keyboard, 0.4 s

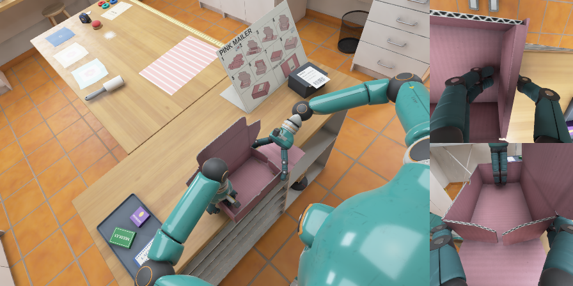R 32 816 436, -66 43 -61, -68 1 74, 126, tips 0 -89 137, 12 85 140, -12 82 142. L -122 834 295, -7 100 -7, -73 -9 -67, 29, tips 0 25 145, 12 -21 146, -12 -21 146. Base. Camera 1697, -15 82 55, 98 18 0

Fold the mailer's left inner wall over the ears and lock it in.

L> r5 i1 l1 z3 index 0 -1 1
